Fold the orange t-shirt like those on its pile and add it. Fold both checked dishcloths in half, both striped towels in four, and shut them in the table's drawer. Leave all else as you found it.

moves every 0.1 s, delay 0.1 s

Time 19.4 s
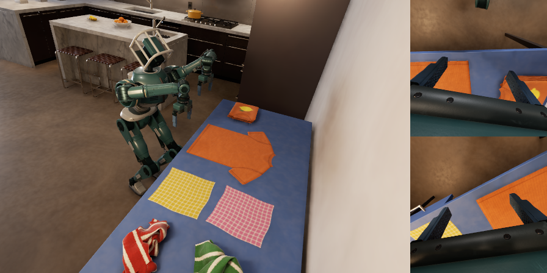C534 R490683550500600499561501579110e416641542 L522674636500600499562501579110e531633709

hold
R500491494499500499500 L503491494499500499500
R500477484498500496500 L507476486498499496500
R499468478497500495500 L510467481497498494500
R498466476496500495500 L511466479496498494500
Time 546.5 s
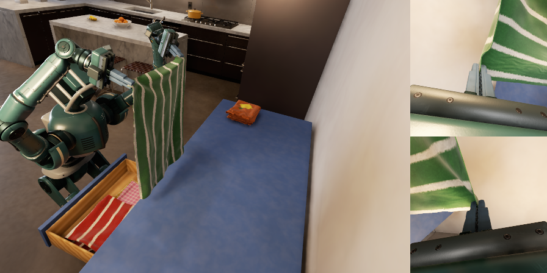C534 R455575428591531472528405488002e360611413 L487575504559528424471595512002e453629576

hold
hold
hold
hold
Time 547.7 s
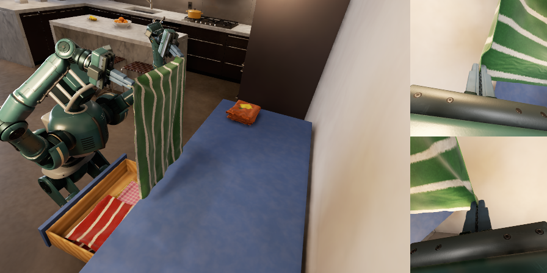C534 R456575428591531472528405488002e360611413 L487575504559528424471595512002e453629576

hold
hold
hold
hold
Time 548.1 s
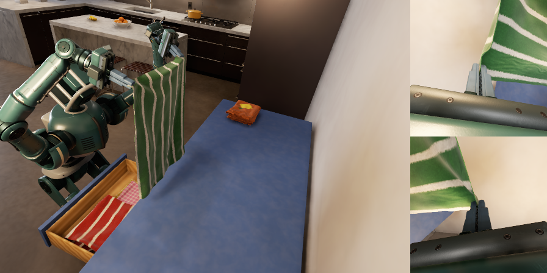C534 R456575428591531472528405488002e360611413 L487575504559528424471595512002e453629576

hold
hold
hold
hold
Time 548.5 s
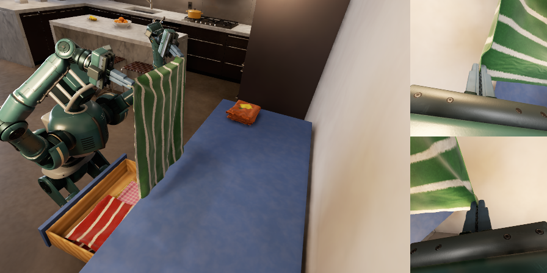C534 R456575428591531472528405488002e360611413 L487575504559528424471595512002e453629576

hold
hold
hold
hold
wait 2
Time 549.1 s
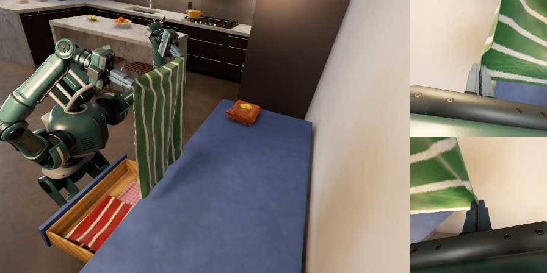C534 R456575428591531472528405488002e360611413 L487575504559528424471595512002e453629576

hold
L499500500
R496500502 L496500501
R492500503e499502496 L492500503
R488500504e500504494 L489500505
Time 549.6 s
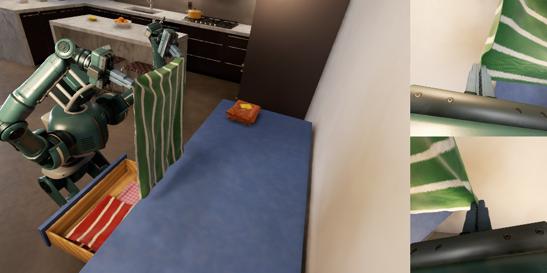C534 R455575429591531472528405488002e359611413 L486575504559528424471595512002e452629576

R487502505e498503495 L487501505
R485503505e497504494 L484503506
R482503506e497504493 L482504507
R482505507e495504493 L482505507
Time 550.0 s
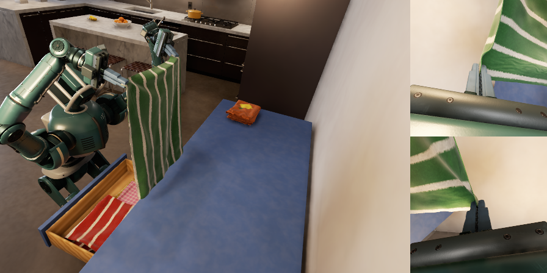C534 R449576431591530472528405488002e359612410 L481576507559528424471595512002e452630579

R482507507e496505493 L482506506
R483508506e499506492 L483508506
R484508505 L483508506
R485509506 L485509505
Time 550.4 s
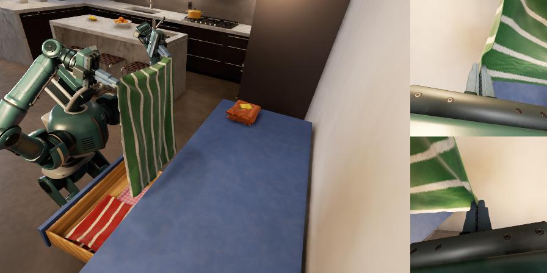C534 R441579434591530472528405488002e357615407 L473579510560527424471595512002e452631583

R485510506500500501500 L486510505
R486513505 L487513505500500501500
R487516505500500502500 L488517505501500502500
R489518505501500502500 L489519504501500502500
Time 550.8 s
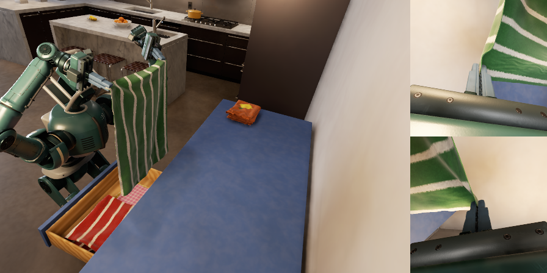C534 R435584437591531472529405488002e354617404 L466584513559528424471595512002e452634587

R492520503501500502500 L491519503501500502500
R496521501501500502500 L495520502501500502500
R499520501501500502500 L499520500
R500519501500500502500 L500519500500500502500
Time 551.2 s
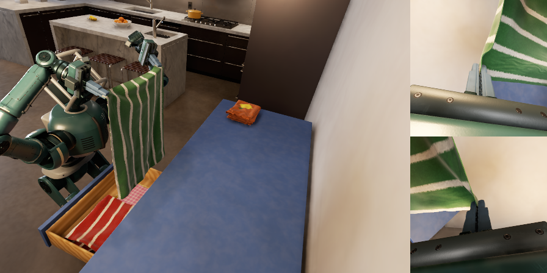C534 R431592438590534472531406487002e351619401 L463592514559530425468594513002e453638592

R500518500500500502500 L500518500501500502500
R500516500 L499516500
R500514500 L500514500500500501500
R500511500500500501500 L500511500500500502500
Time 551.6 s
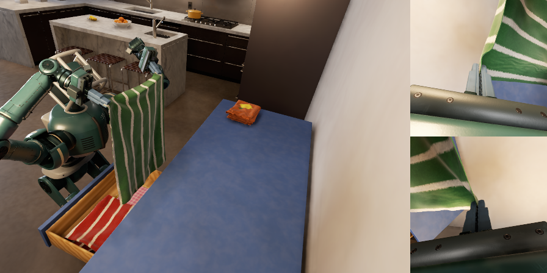C534 R431600438589536472533407486002e351622398 L463600514558532425467593514002e454642595

R500508500 L500508500
R500505500 L500504500
hold
hold
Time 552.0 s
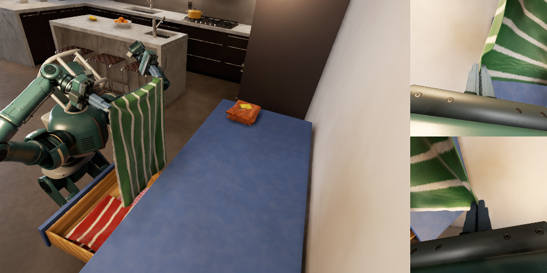C534 R431604438589537472534407486002e351624397 L463604514558533425465593514002e454645596

hold
L500500500
hold
hold
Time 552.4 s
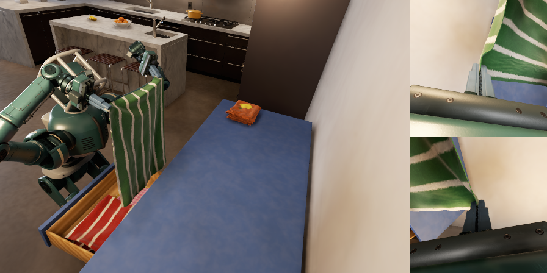C534 R431604438589537472534407486002e351624397 L463604514558533425465593514002e454645596

L501500500
R504500498 L504500499
R509500497 L508500497
R512500496 L512501495
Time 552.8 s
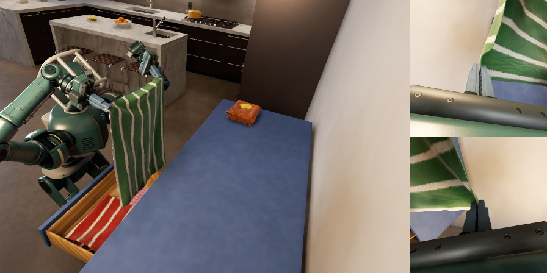C534 R432604438589537472534407486002e351624397 L463604514558533425465593514002e454645596

R514501495 L515501495500500499500
R517501493e504501500 L517501494
R519501492500500499500e504501500 L519502493
R521502492 L521503492
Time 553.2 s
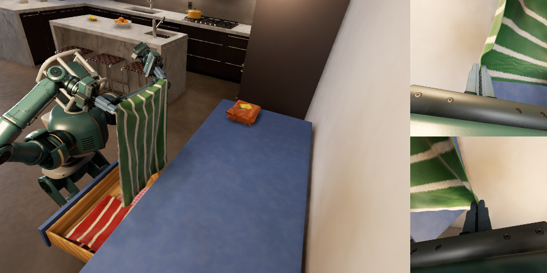C534 R438604436589537472534407486002e353624397 L470604511558533425466593514002e456646594

R523503492 L523503492499500499500
R525504491 L525504491
R526505491500500499500 L525504491
R525505490 L526505491500500499500
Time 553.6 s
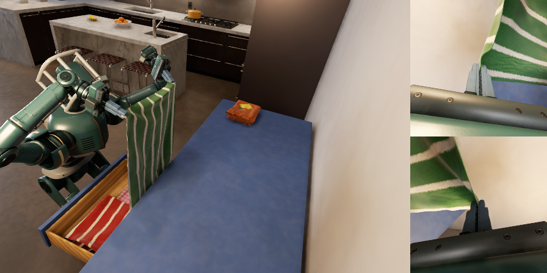C534 R448606432589536472534407486002e358625397 L479606507558532425466593514002e458649592

R525506490499500499500 L525506491
R525509491 L525509491
R525511491500500499500 L525511491499500499500
R524512491 L524513491
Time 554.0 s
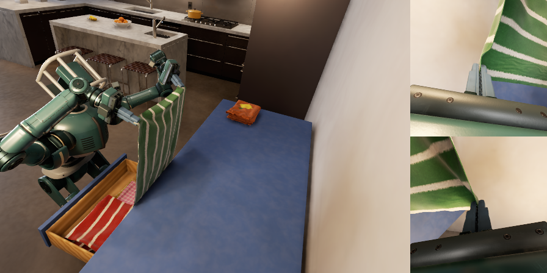C534 R459609427589535472533407487002e363627396 L491608503558532425467593514002e460651589

R524514491499500499500e508505499 L524514491500500499500
R523515491 L524515491500500499500
R523515491500500498500 L524516492
R523517491 L523516492499500499500
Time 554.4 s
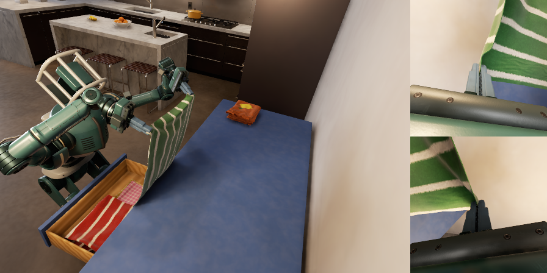C534 R470615422590534472532406487002e367630395 L501615498559530425468594513002e462656587

R523517492499500499500 L522517492
R522517492499500499500 L522517492500500498500
R522517492 L522516492
R522516491500500499500 L522517492
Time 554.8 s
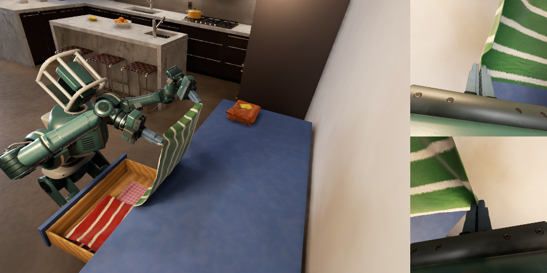C534 R480622418590532472530405488002e372634395 L511622494559529425470595513002e464661585

R521517492499500498500 L522517492499500499500
R521517492 L521517492499500498500
R520518492499500499500 L520518493
R519517493499500498500e508506501 L519518494499499499500
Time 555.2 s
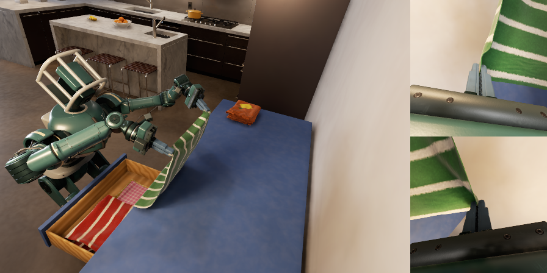C534 R490630414591531472528405488002e377637394 L521629490559527424472595512002e465665582

R517517494 L518517494
R515515494 L515515494500500499500
R514514494500500499500 L514513494500500498500
R512512496 L512512496
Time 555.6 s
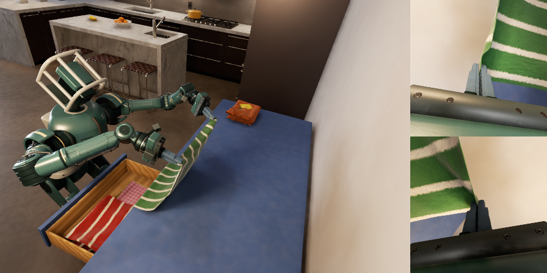C534 R497637411591529471527404489002e381640395 L529637487560526424473596511002e466669580

R510510496499500499500 L510511497
R508509497 L508508497
R506507497 L506507497499500499500
L503504499
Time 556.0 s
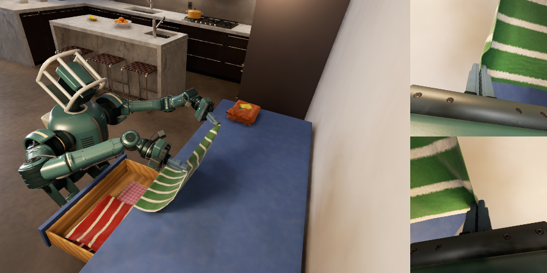C534 R502642409592528471526404490002e384643395 L534642485561525425474596511002e467671578

R501501500 L501501500500500500500
hold
hold
hold
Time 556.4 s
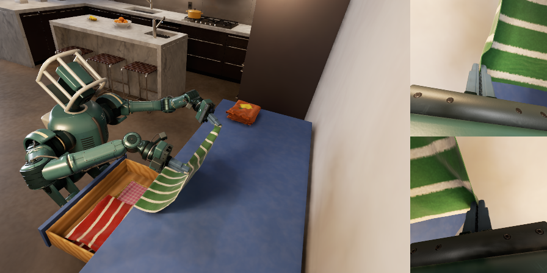C534 R503643409592528471526404490002e384644395 L534643485561524424474596510002e467672578

hold
hold
hold
hold
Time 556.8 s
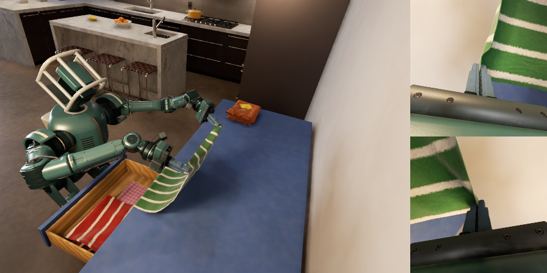C534 R503643409592528471526404490002e384644395 L534643485561524424474596510002e467672578

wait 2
R502500499 L502500500
R505501498500500499500 L505501499
R507502498 L507502497500500499500
R509502497 L509502496
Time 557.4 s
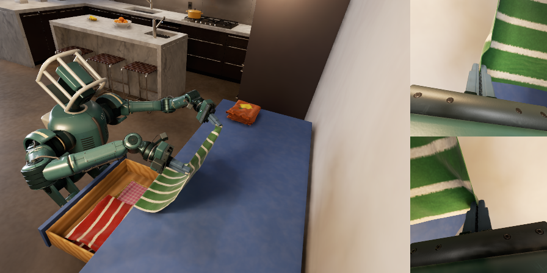C534 R504643408592527471525404490002e385644395 L536643484561524424475596510002e467672577

R510502496499500499500 L510503496499500499500
R512504495 L511503496499500499500
R513505495500500499500 L513505496500500499500
R514504495500500499500 L514505495500500499500
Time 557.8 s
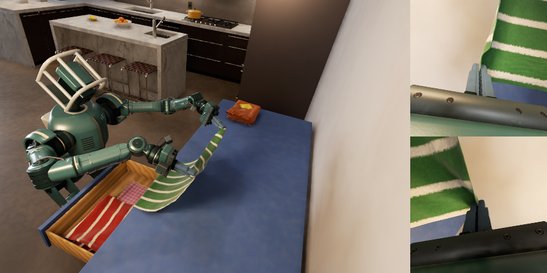C534 R509645406592526471524403490002e388645397 L540644482561523424476597510002e468673574

R514505495499500498500 L514505495499500499500
R513506495 L514505495
R513506494 L514506495500500499500
R513505494500500499500 L514505495500500498500
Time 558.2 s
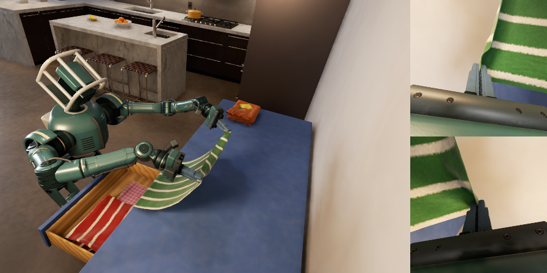C534 R515647404593524471522403491002e392647399 L547647480561522424477597509002e468673569

R513506495499500498500 L513505495499500498500
R513506495 L513507496
R513507495499500499500 L513507495499500499500
R513506496 L513507495
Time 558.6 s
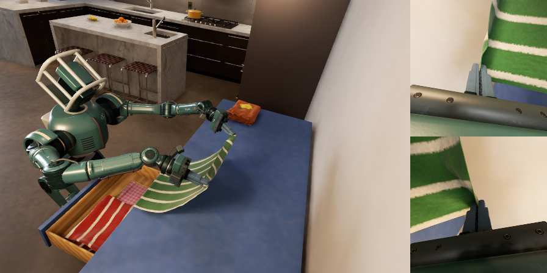C534 R521649401593522471521403492002e396650401 L552649477561520424479597508002e469673564

R513507495500500498500 L513507495500499498500
R513508495500500498500 L513507496500499498500
R512508495499500498500 L512508496499500498500
R512509496 L511508496
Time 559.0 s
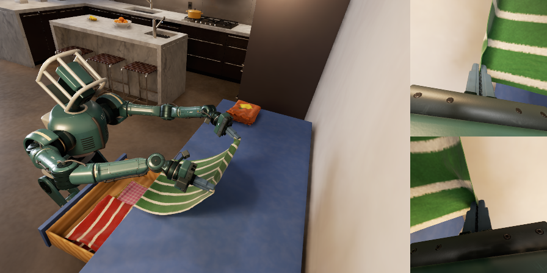C534 R527653399594520471519402492002e401653404 L558653475562518424481598508002e469673559

R511508496 L512508496
R510508497500500499500 L510506496500500499500
R508507496499500498500 L508506497
R507506497 L508506498499500499500
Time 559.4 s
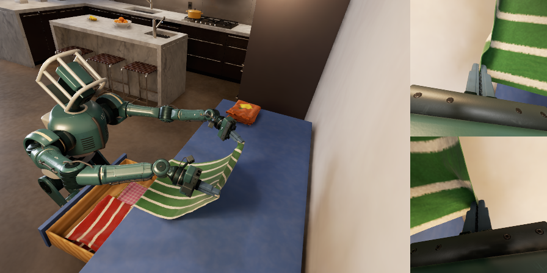C534 R531656397594518471517402493002e405656407 L563656473562517424483598507002e468673552

R505505498 L506505498
R504503498 L504505498
R503501499
L501500500
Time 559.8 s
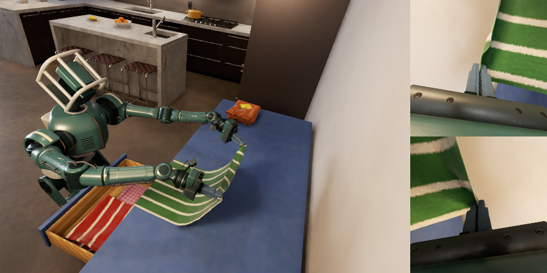C534 R534658396594517471516402494002e407657409 L565658472562516423483598506002e467672548

hold
hold
hold
hold
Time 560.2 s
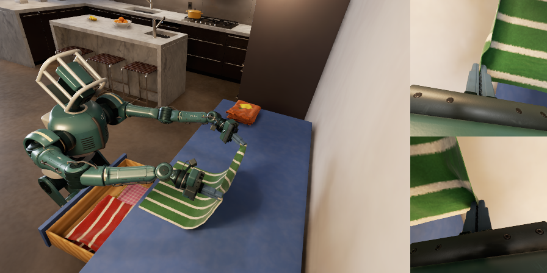C534 R534658396594517471516402493002e407658409 L565658472562516423483598506002e467672548

hold
hold
hold
hold
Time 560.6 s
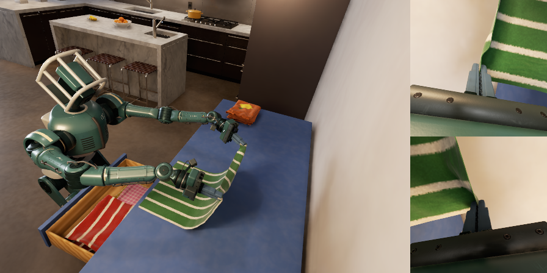C534 R534658396594517471516402493002e407658409 L565658472562516423483598506002e467672548

hold
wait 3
R499504500 L499504500
R499509501 L499509501
R498513501 L498513501
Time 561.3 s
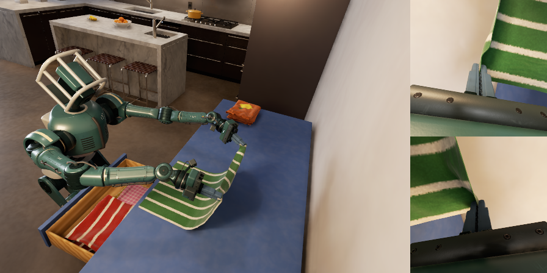C534 R533659396594517471516402493002e407658409 L565659472562516423483598506002e467673548

R497514501501500501500e497502495 L497514501501500501500
R495515502 L496515501
R494516502500500501500 L494516503500500501500
R493519503500500502500 L492519503500500502500
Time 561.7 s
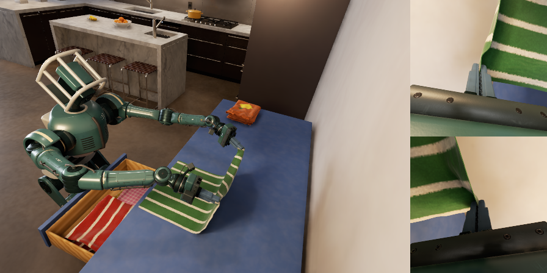C534 R532666397594519471517402493002e405659406 L563666473562517424482598507002e468677552

R491519504501500502500 L491519504501500502500
R487519504501500503500 L488519505501500503500
R485518506501500504500 L484518506501500504500
R482517507502500505500 L481517507502500504500
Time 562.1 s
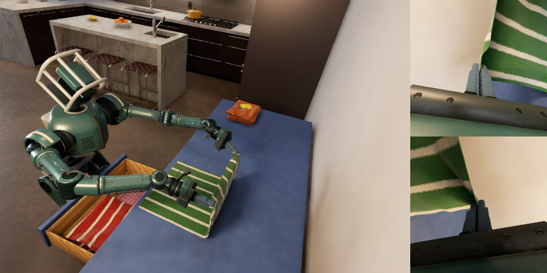C534 R527674399593523471521403491002e402663402 L559674475562520424478597508002e468684560

R479516508502500505500 L479517507502500505500
R478515508502500505500 L478516507502500506500
R478514508502500506500 L478514508502500505500
R478513509502500506500e488494491 L478513509503500506500
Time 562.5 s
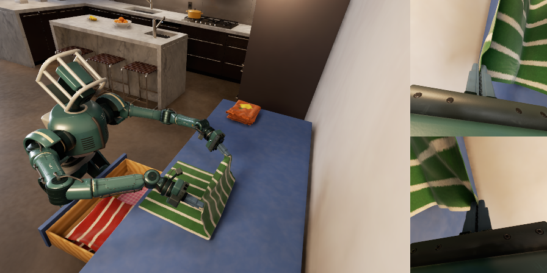C534 R518681403591530472528405488002e396663397 L550681478560527425471595512002e467688570

R478513509502500507500 L478512508503499506500
R478511508503500507500 L477511508503499506500
R477511509503500507500 L477511508503499507500
R476510509502500507500 L477510509503498507500
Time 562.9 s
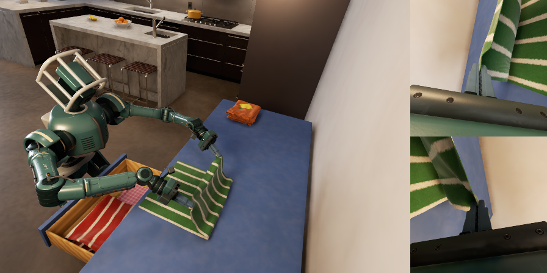C534 R508687407587540473537409484002e391661393 L540687483558536427463591516002e465690579

R477510509502500507500 L476511509503498506500
R477511509503500507500 L476511509503499506500
R477511509503500507500 L477510508503499507500
R476510509503500507500 L477510508503499507500
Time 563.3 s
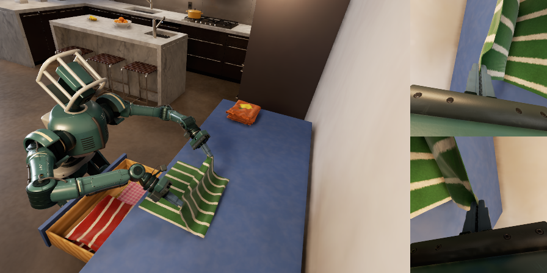C534 R498691411583550475546414481002e386661390 L529691487556545431454587519002e463691586

R476510509503500507500 L476511509503499507500
R477510509502500507500e491495496 L476511509504499507500
R478511509502500507500e491494496 L477510508504499507500
R478511508503500507500 L478510508503499506500
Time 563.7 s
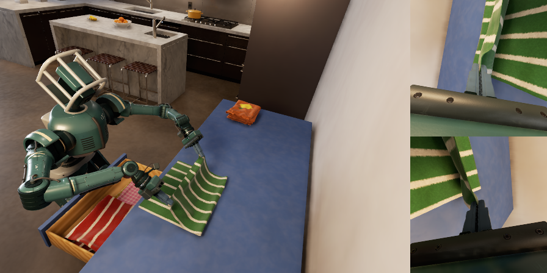C534 R487696415577559477555419478002e381660388 L519696491552555435445580523002e461691592

R479510508503500507500 L480509508503499506500
R482508507502500506500 L481508506503499506500
R484507506502500505500 L483507506503499505500
R485507506502500504500 L486507505503500504500
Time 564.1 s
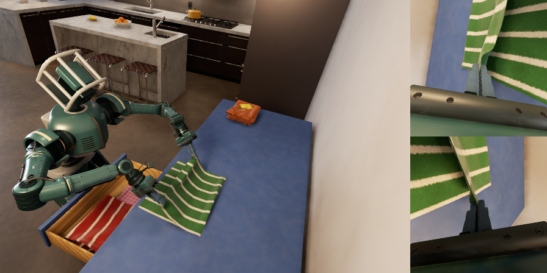C534 R479700419572567480562426474002e378659386 L510700495549562438438574525002e459690595

R487506505501500504500 L488506505502500504500
R490505504501500504500 L489505504501499503500
R492503503501500503500 L492503503501499503500
L496502501
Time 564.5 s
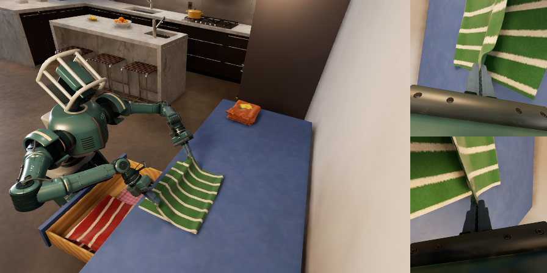C534 R474702421568571481566430473002e376659385 L505702497546566440434570527002e458690598

hold
R500500500
L500500500
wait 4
R498503502 L498502502500501500500
R495505503 L497505504
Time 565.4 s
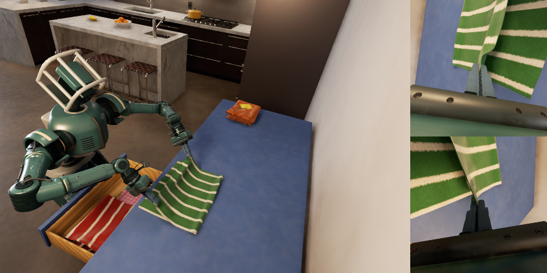C534 R473703421567572481566430473002e376659385 L504703497545567441433569527002e458690598

R493508505 L495508506499501500500
R491510506 L494509506498501500500
R489511507500500499500 L493511507498501500500
R488512507 L492512508498502500500
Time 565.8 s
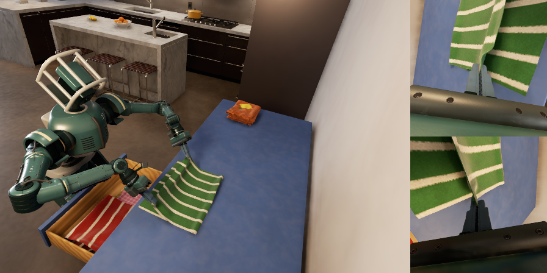C534 R470706423567571481566430473002e375660385 L502706499544566439434570527002e455691601

R488512507 L491512508
R488512508 L491512508499502500500
R488512508 L490512508
R488513508499500499500e499502499 L490512508499501500500
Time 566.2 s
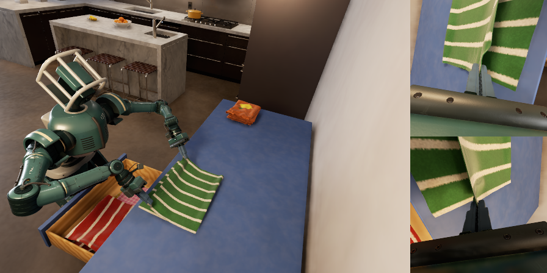C534 R465711427568571481566430473002e374663384 L499711503543564436434570527002e451692607

R488513507 L490512507e490498512
R488512508 L490512507499500499500
R489511507500500500500 L491512507
R490510506 L492511506
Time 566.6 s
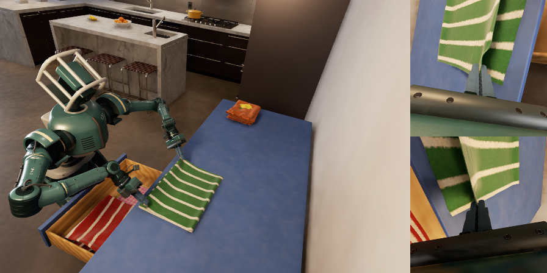C534 R460717430569570481565429473002e374664384 L495716506543563435435571527002e447692613

R492508505 L494508505
R495506504 L495505504
R497503502500500500500 L498503502
hold
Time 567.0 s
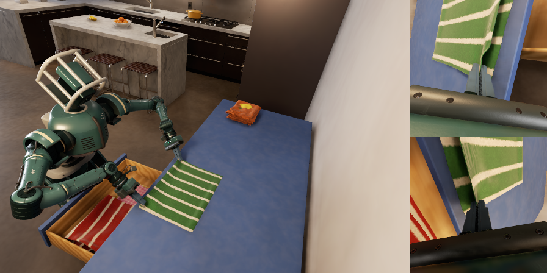C534 R456720433569570481564428473002e374666384 L492720509543563435435572526002e444692616

L500500500
hold
R500500500500500500510 L500500500500500499508
R500499500500500500508 L499499500
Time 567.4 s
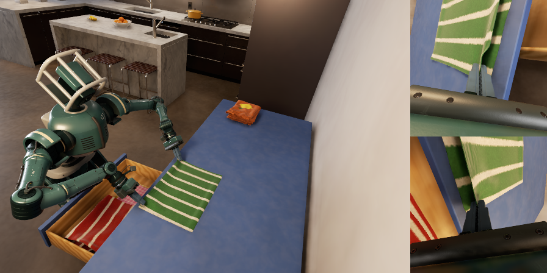C534 R456720433569569481564428473004e374667384 L492720509543563435435572526002e444692616

R499499500500500500512 L498498501500500500517
R498498500 L499497501
R498498501 L499498500
hold
